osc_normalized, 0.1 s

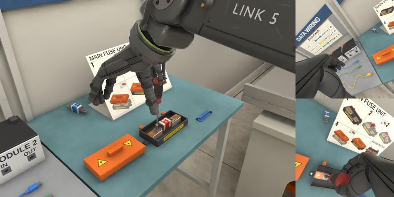R 538 -34 242, -29 24 -93, 72 -58 -38, 23, tips 12 21 104, 18 57 105, 3 57 105, -10 51 103, -23 53 92. L 399 376 425, 0 0 -100, -100 0 0, 81, tips 13 10 103, 18 -89 104, 3 -90 105, -11 -90 102, -24 -88 86. Base. Camera 201 678 648, 40 -76 -51, -89 -47 -1

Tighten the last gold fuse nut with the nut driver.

[0.000, 0.000, 0.003, 0.005, -0.001, -0.332, 0.81, 0.000, 0.000, 0.000, 0.000, 0.000, 0.000, 0.000, 0.000, 0.000, 0.000, 0.000, 0.000, 0.000, 0.000, 0.000, 0.000, 0.000, 0.000, 0.000, 0.000, 0.000, -1.00, 0.000, 0.000, 0.000, 0.000, 0.000, 0.000, 0.000, 0.000, 0.000, 0.000, 0.000, 0.000, 0.000, 0.000, 0.000, 0.000, 0.000, 0.000]
